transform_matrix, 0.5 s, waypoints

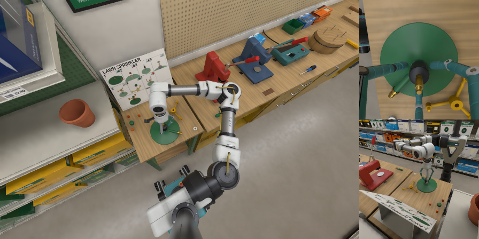R 439 -113 65, 0 0 -100, 85 -52 0, 48, tips 0 -31 200, 26 15 199, -27 15 200. Camera 94 -37 906, 37 -20 -91, -48 -88 0
matrix: 0.522 0.853 -0.001 0.439 0.853 -0.522 0.002 -0.113 0.001 -0.002 -1.000 0.065; gripper: 0.048; thumb: 0.000 -0.031 0.200; index: 0.026 0.015 0.199; middle: -0.027 0.015 0.200

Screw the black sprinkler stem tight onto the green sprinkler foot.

matrix: 0.286 0.958 -0.002 0.439 0.958 -0.286 0.003 -0.113 0.002 -0.003 -1.000 0.066; gripper: 0.040; thumb: 0.000 -0.026 0.200; index: 0.023 0.013 0.200; middle: -0.022 0.012 0.200
